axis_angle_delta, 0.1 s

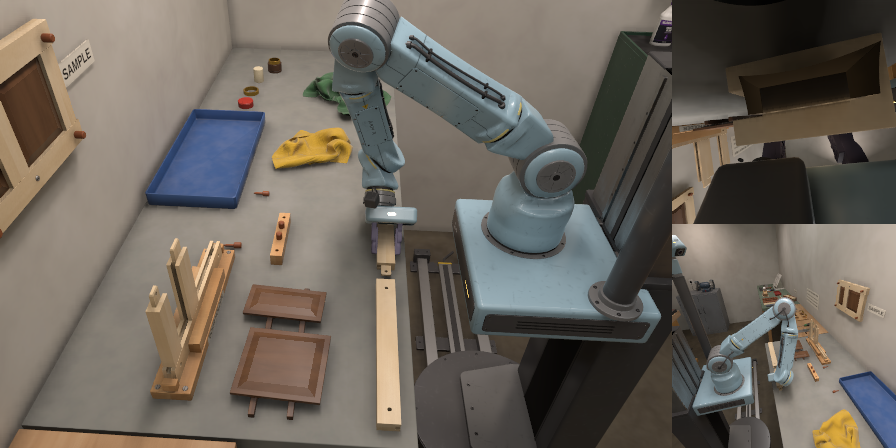R 355 27 19, 0 73 -68, -100 0 -1, 35. Base. Camera 408 843 745, 3 -77 -63, -100 -6 2

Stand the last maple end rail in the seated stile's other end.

position: 0.0 0.0 0.4; rotation: -0.60 -0.55 0.59 1.3; gripper: 0.0
